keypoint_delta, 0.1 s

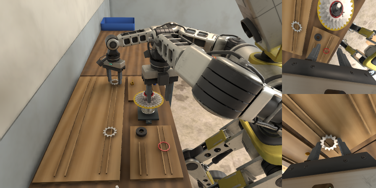R -133 518 880, 0 100 0, -89 0 46, 54. L 65 388 543, 0 100 0, 98 0 21, 55. Base. Camera 554, 1 57 82, 100 -1 0

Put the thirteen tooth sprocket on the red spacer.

R507468492491500504507500496 L509527462500500499500500499 B500500500
